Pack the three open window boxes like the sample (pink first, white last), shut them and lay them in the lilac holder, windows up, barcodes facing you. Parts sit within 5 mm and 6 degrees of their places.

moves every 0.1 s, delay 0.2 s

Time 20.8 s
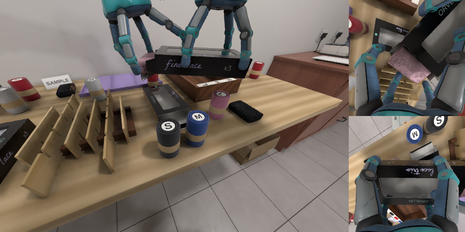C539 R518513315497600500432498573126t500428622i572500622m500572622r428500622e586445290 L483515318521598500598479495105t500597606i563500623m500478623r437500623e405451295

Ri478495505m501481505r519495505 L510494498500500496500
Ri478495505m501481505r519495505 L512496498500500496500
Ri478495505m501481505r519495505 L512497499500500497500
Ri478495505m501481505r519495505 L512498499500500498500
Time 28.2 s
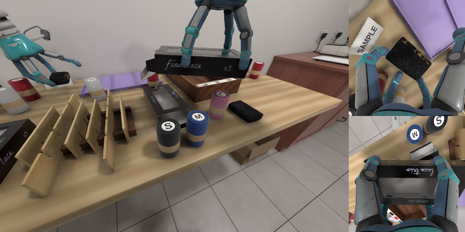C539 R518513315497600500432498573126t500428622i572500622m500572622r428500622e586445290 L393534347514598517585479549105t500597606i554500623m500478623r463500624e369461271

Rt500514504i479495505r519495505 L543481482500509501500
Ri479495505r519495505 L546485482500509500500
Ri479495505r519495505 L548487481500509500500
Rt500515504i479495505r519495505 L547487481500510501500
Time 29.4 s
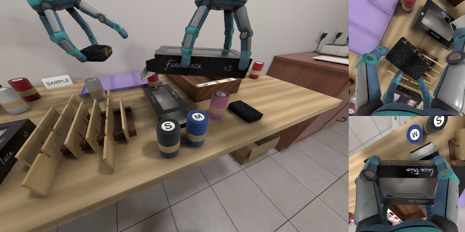C539 R517513315497600500432498573126t500428622i572500622m500572622r428500622e586445290 L450511325517598511598482512105t500597606i554500623m500478623r463500624e381448280

Ri479495505r519495505 L542488483500508500500
Ri479495505r519495505 L533490486500507500500
Ri479495505r519495505 L523493490500505500500
Ri479495505r519495505 L512496495
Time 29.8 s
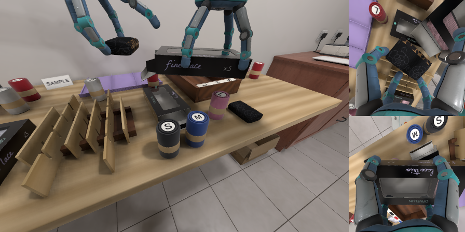C539 R518513315497600500432498573126t500428622i572500622m500572622r428500622e586445290 L469507318517598508598483498105t500597606i554500623m500478623r463500624e393445288

Ri479495505r519495505
Ri479495505r519495505
Ri479495505r519495505 L499498499
Ri479495505r519495505
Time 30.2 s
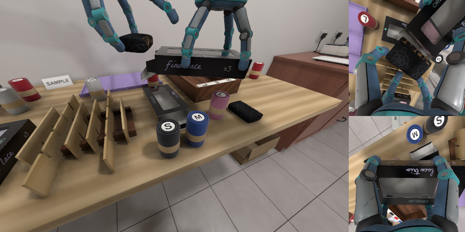C539 R518513315497600500432498573126t500428622i572500622m500572622r428500622e586445290 L476505315518598507598483494105t500597606i554500623m500478623r463500624e398445290

Ri479495505r519495505
Ri479495505r519495505 L501501499500501501500
Ri479495505r519495505 L505504499500503501500
Ri479495505r519495505 L506508499500504501500
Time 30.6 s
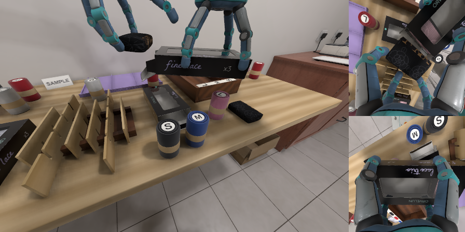C539 R518513315497600500432498573126t500428622i572500622m500572622r428500622e586445290 L476505315518598507598483494105t500597606i554500623m500478623r463500624e397445290

Ri479495505r519495505 L504512500
Ri479495505r519495505 L503514500
Ri479495505r519495505 L503513499
Ri479495505r519495505 L505508498
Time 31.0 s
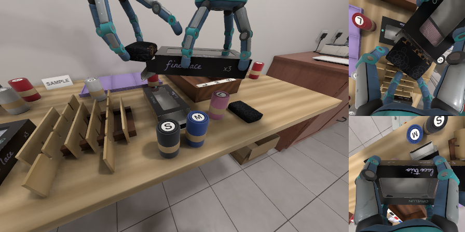C539 R518513315497600500432498573126t500428622i572500622m500572622r428500622e586445290 L478510315517598507598484490105t500597606i554500623m500478623r463500624e400447292

Ri479495505r519495505 L507503498
Ri479495505r519495505 L508501499
Ri480495505r519495505 L508500501
Ri480495505r519495505 L506500501
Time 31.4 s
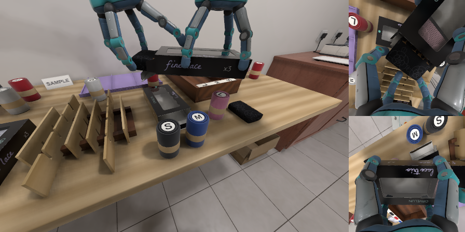C539 R518513315497600500432498573126t500428622i572500622m500572622r428500622e586445290 L480513315517598507598484490105t500597606i554500623m500478623r463500624e402449293

Ri480495505r519495505
Ri480495505r519495505
Ri480495505r519495505
Ri480495505r519495505 L500498499
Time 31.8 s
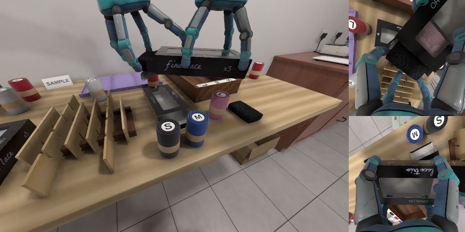C539 R518513315497600500432498573126t500428622i572500622m500572622r428500622e586445290 L482514316517598507598484490105t500597606i554500623m500478623r463500624e404450294

Ri480495505r519495505 Li507500500r487500501
Ri480495505r519495505 Li509500499
Ri480495505r519495505 Li511500498r487500500
Ri480495505r519495505 Li507500499r487500499
Ri480495505r519495505 Li503500501r487500499
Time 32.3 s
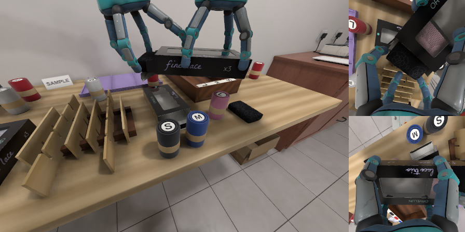C539 R518513315497600500432498573126t500428622i572500622m500572622r428500622e586445290 L482514316517598507598484490105t500597606i558500623m500478623r456500625e404450294

Ri480495505r519495505 Li500500501r488500498
Ri480495505r519495505 Li498500501
Ri480495505r519495505
Ri480495505r519495505
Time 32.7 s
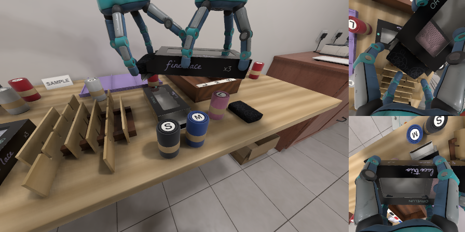C539 R518513315497600500432498573126t500428622i572500622m500572622r428500622e586445290 L482514316517598507598484490105t500597606i565500623m500478623r442500624e404449294

Ri480495505r519495505 Lr499500500
Ri480495505r519495505
Ri480495505r519495505
Ri480495505r519495505
Ri480495505r519495505 L500500501498499499500
Ri480495505r519495505 L499503504494497498500
Ri480495505r519495505 L500504505494496497500
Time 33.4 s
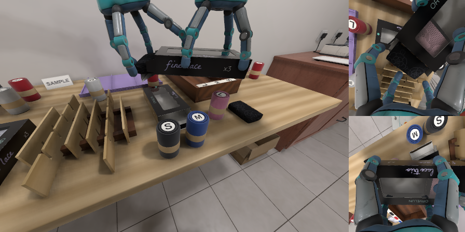C539 R517513315497600500432498573126t500428622i572500622m500572622r428500622e586445290 L482514316517598507598484490105t500597606i563500623m500478623r437500623e404449294

Ri480495505r519495505 L503502502497498496500
Ri480495505r519495505 L507498499499500496500
Ri480495505r519495505 L508495498500500496500
Ri480495505r519495505 L509494498500500495500
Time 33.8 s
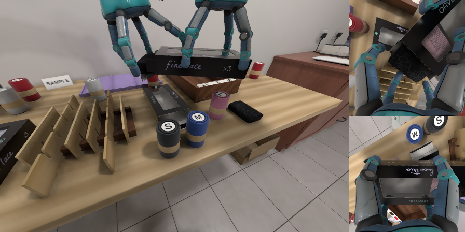C539 R518513315497600500432498573126t500428622i572500622m500572622r428500622e586445290 L483515317521598501598479495105t500597606i563500623m500478623r437500623e404452294

Ri480495505r519495505 L510494499500500495500
Ri480495505r519495505 L511494499500500496500
Ri480495505m499481505r519495505 L512496498500500497500
Ri480495505m499481505r519495505 L512497498500500497500
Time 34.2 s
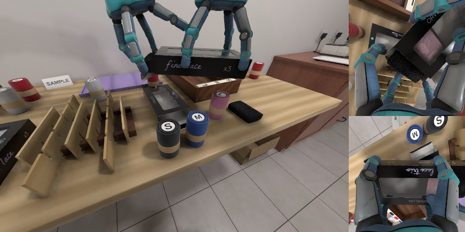C539 R518513315497600500432498573126t500428622i572500622m500572622r428500622e586445290 L487514317527596500596473495105t500597606i563500623m500478623r437500623e404453295

Ri480495505m499481505r519495505 L512498499
Ri480495505m499481505r519495505 L511499499500500498500
Ri480495505m499481505r519495505 L508499498
Ri480495505m499481505r519495505 L504499498
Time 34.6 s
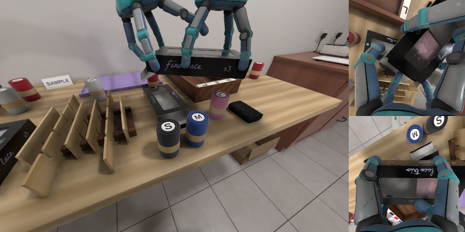C539 R518513315497600500432498573126t500428622i572500622m500572622r428500622e586445290 L492513317531595500595469495105t500597606i563500623m500478623r437500623e407454296

Ri480495505m499481505r519495505
Ri480495505m499481505r519495505
Ri480495505m499481505r519495505
Ri480495505m499481505r519495505
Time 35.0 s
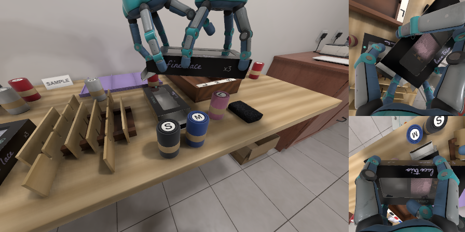C539 R518513315497600500432498573126t500428622i572500622m500572622r428500622e586445290 L494513317532595500595468496105t500597606i563500623m500478623r437500623e408455296

Ri480495505m499481505r519495505 L496497500
Ri480495505m499481505r519495505 L489495501
Ri480495505m499481505r519495505 L482492501500500501500
Ri480495505m499481505r519495505 L477489501e482491492
Ri480495505m499481505r519495505 L476485501501501502500
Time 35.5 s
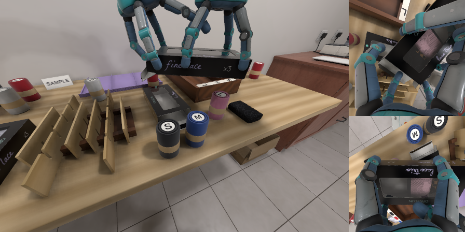C539 R518513315497600500432498573126t500428622i572500622m500572622r428500622e586445290 L491512317532595500595468496105t500597606i563500623m500478623r437500623e406454296

Ri480495505m499481505r519495505 L475481501501501503500
Ri480495505m499481505r519495505 L477482500500500504500
Ri480495505m499481505r519495505 L483485499500500503500
Ri480495505m499481505r519495505 L490490499
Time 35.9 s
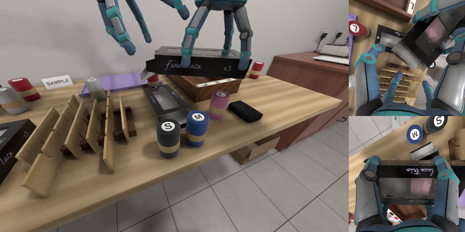C539 R517513315497600500432498573126t500428622i572500622m500572622r428500622e586445290 L480506318529596500596471495105t500597606i563500623m500478623r437500623e399450292

Ri480495505m499481505r519495505
Ri480495505m499481505r519495505 L499498499
Ri480495505m499481505r519495505
Ri480495505m499481505r519495505
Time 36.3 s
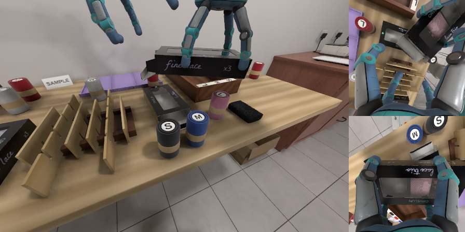C539 R518513315497600500432498573126t500428622i572500622m500572622r428500622e586445290 L477503318527596500596473495105t500597606i563500623m500478623r437500623e395448290

Ri480495505m499481505r519495505 B500500498
Ri480495505m499481505r519495505 B500500492
Ri480495505m499481505r519495505 B500500483
Ri480495505m499481505r519495505 B500500473
Ri480495505m499481505r519495505 B500499464
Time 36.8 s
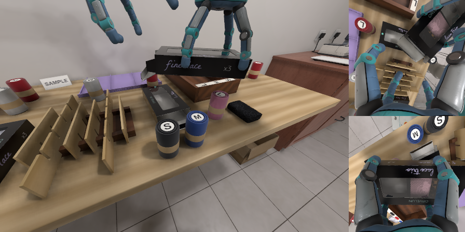C539 R517513315497600500432498573126t500428622i572500622m500572622r428500622e585445291 L477503318527596500596473495105t500597606i563500623m500478623r437500623e395448289

Ri480495505m499481505r519495505 L501499500 B500497457
R501499500i480495505m499481505r519495505 B500496451
Ri480495505m499481505r519495505 B500494444
Ri480495505m499481505r519495505 B500493438
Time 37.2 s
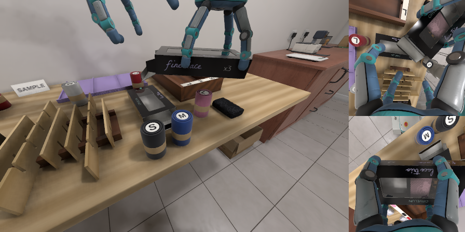C538 R518513315497600501432498573126t500428622i572500622m500572622r428500622e585445292 L477503318527596501596473495105t500597606i563500623m500478623r437500623e394448288

Ri480495505m499481505r519495505 L501499499 B500490434
Ri480495505m499481505r519495505 B500488430
R501498500i480495505m499481505r519495505 B501485425
Ri480495505m499481505r519495505 B502483424
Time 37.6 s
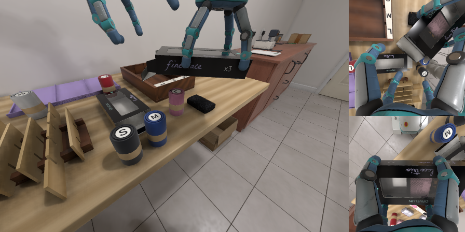C538 R518513315497600500432498573126t500428622i572500622m500572622r428500622e584445293 L477503318527596500596473495105t500597606i563500623m500478623r437500623e394448287

R501499500t500516504i480495505m499481505r519495505 L501499501 B502480426
Ri480495505m499481505r519495505 B501477430
Rt500515504i480495505m499481505r519495505 B500474431
Ri480495505m499480505r519495505 B500471429
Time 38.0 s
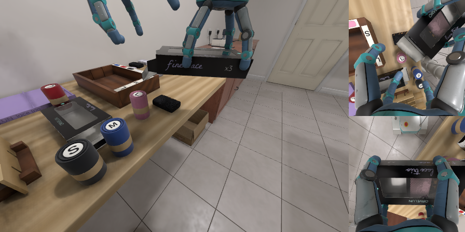C538 R518513315497600500432498573126t500428622i572500622m500572622r428500622e584445293 L477503318527596500596473495105t500597606i563500623m500478623r437500623e394448287

Ri480495505m499480505r519495505 B500468429
Ri480495505m499481505r519495505 B501465437
Ri480495505m499481505r519495505 B500462448
Ri480495505m499480505r519495505 B499459458
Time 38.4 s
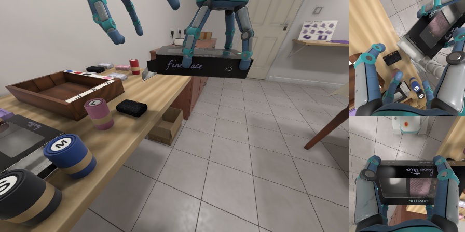C538 R518513315497600500432498573126t500428622i572500622m500572622r428500622e584445293 L477503318527596500596473495105t500597606i563500623m500478623r437500623e394448287

Ri480495505m499480505r519495505 B499456461
Ri480495505m499480505r519495505 B498454463
Ri480495505m499481505r519495505 B498452476
Ri480495505m499480505r519495505 L498499499 B497450479
